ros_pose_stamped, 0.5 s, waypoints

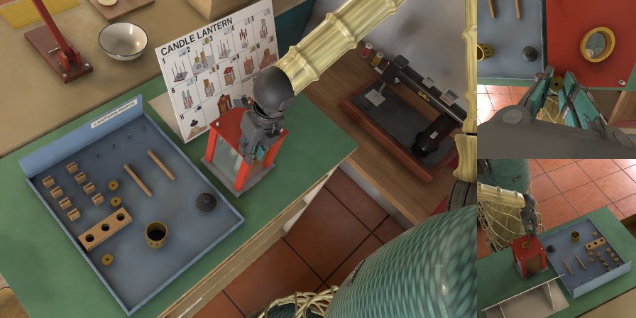R 535 -141 215, -1 0 -100, -42 -91 0, 21. Base. Camera 356 394 1056, 19 -50 -85, -79 -59 17
pose: {position: {x: 0.5353, y: -0.1413, z: 0.2150}, orientation: {x: -0.976, y: 0.216, z: 0.004, w: 0.001}}
gripper: {position: 0.0213}
base: {forward: 0.0000, left: 0.0000, turn_left: 0.000}

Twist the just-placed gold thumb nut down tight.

pose: {position: {x: 0.5367, y: -0.1403, z: 0.2148}, orientation: {x: -0.936, y: 0.353, z: 0.001, w: 0.001}}
gripper: {position: 0.0334}
